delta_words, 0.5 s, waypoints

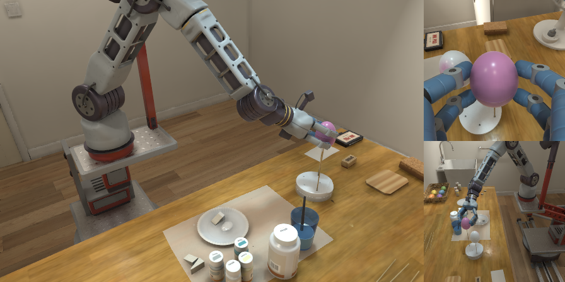R 299 458 789, 81 53 25, 31 -2 -95, 43, tips 19 -30 146, 18 29 146, -18 29 146, -18 -30 146. Base. Camera 1460, -2 51 86, 100 5 0

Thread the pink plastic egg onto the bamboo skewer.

R up 3 tipaway 0 close 15t500516495i501476492m501476493r501525492 B500500500
